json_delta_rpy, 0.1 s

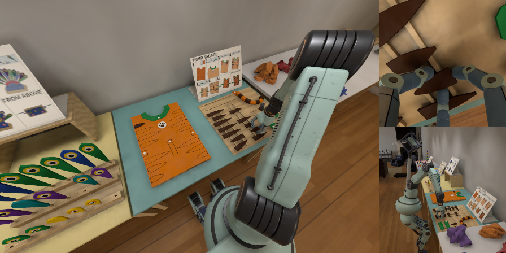R 231 -414 23, 1 0 -100, -88 -48 -1, 31, tips 0 -23 147, 21 12 147, -20 12 147. Base. Head -28 55. Camera 39 176 692, 50 -27 -82, -47 -88 0

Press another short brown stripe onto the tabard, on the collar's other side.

{"arm": {"grip": 0.11}}
